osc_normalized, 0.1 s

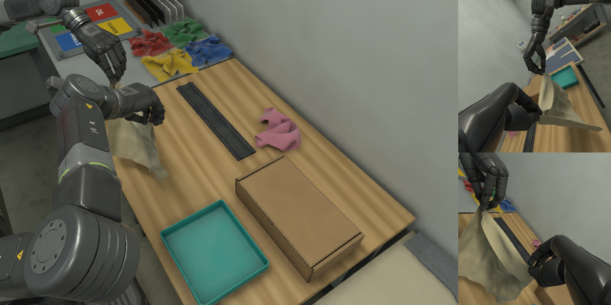R 437 -48 274, 20 9 -98, 89 41 22, 0, tips 16 44 123, 22 57 125, 4 56 125, -13 52 122, -28 53 110. L 431 144 275, 11 -32 -94, -29 89 -34, 0, tips 13 -48 123, 22 -51 126, 5 -53 127, -13 -47 122, -27 -49 109. Base. Camera 278 -651 841, 36 55 -76, 84 -55 0

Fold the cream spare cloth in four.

[-0.025, -0.008, 0.022, 0.007, -0.011, -0.003, 1.00, 0.000, 0.000, 0.000, 0.000, 0.000, 0.000, 0.000, 0.000, 0.000, 0.000, 0.000, 0.000, 0.000, 0.000, 0.000, -0.022, -0.007, 0.022, 0.000, 0.000, 0.018, 1.00, 0.000, 0.000, 0.000, 0.000, 0.000, 0.000, 0.000, 0.000, 0.000, 0.000, 0.000, 0.000, 0.000, 0.000, 0.000, 0.000, 0.000, 0.000]
